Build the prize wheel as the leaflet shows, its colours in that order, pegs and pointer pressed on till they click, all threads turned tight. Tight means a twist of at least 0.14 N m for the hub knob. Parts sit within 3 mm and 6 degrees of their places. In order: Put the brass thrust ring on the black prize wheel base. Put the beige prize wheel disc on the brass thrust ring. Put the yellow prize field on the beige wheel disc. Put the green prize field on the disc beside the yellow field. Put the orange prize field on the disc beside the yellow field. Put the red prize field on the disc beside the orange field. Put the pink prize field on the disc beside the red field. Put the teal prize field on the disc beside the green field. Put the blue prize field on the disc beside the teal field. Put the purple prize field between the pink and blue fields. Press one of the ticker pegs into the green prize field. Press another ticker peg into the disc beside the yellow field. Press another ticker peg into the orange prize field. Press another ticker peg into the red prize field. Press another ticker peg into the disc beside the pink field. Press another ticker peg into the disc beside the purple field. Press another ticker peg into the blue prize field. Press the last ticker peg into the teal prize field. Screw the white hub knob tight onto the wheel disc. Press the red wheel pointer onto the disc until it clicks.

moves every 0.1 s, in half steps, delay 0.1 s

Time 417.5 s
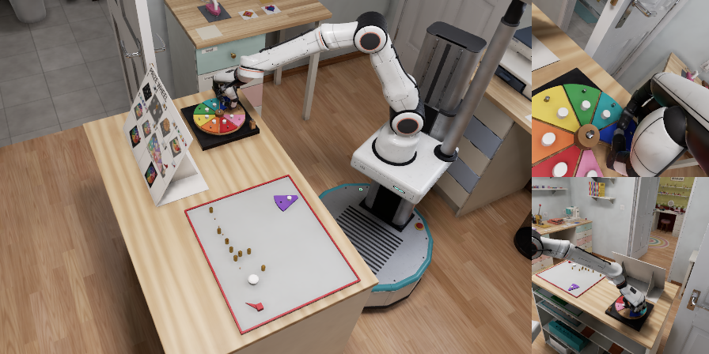C549 R476803604498600502439497579001t524548654i527578656m509564589r486561579l469560572e592692564

R502502500500492502500
R502508500500486502500
R500506502500504500500t503510496
R498502500500520500500
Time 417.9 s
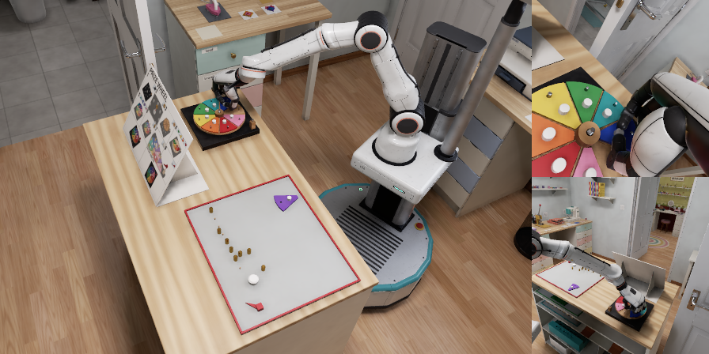C549 R476804604498600502435497576001t524548654i527578656m509564589r486561579l469560572e592692564

R500502498500504500500
R507502497502482500500
R506500499502488500500
R502502500500506500500
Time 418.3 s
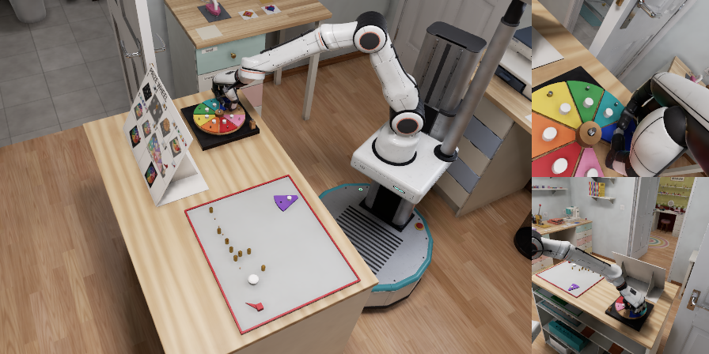C549 R476805604498600503435497576001t526548654i527578656m509564589r486561579l469560572e592692564

hold
R500498498500504502500
hold
hold
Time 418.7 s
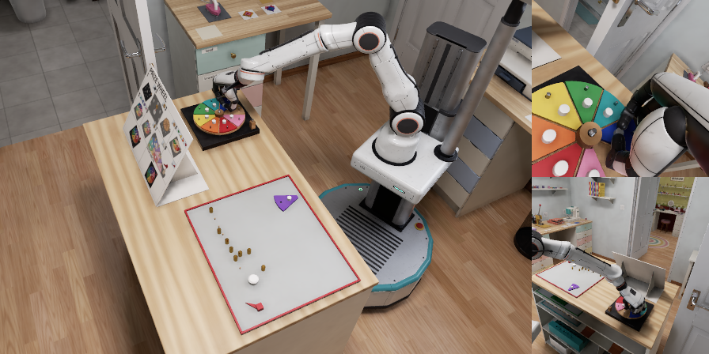C549 R476806604498600502438497579001t525548654i527578656m509564589r486561579l469560572e591693564

R502496500t501507497i501493496
R502494500t500502499i500497499
Rt500499500i500501500
Rt500499500
Rt500498500i500502500
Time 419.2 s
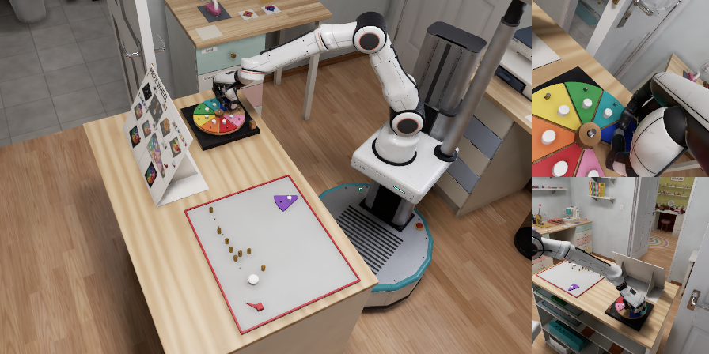C549 R476805604497600503438496579003t525547654i527579656m509564589r486561579l469560572e591693564

R502494498i500502500
R505478495500502500500t500494500i499508500m500499503r500499502l500499502
R509466485500506500500t499490500i498514500m500499508
R524474457500514500500i498513500m500497511r500497509l501497507
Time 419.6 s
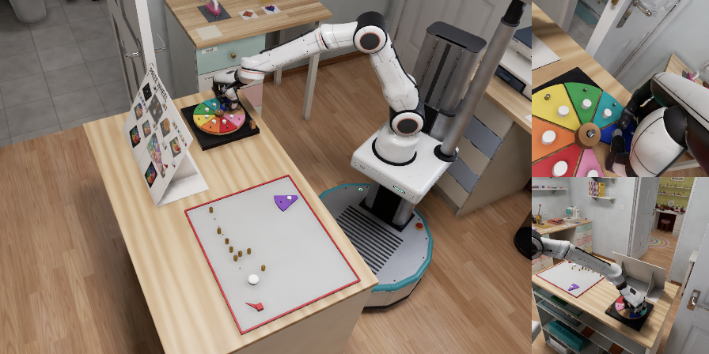C549 R476802603497600503439496579010t525543654i526585656m509563591r486560580l468559573e593691563

R541492428500522498500t499497500m500498510r500498506l502496506
R550498411500526498500t500500501m499500508r500496506l501498507
R553500408500526498500r500498505l501499505
R553500408498526498500m500501503l500501504
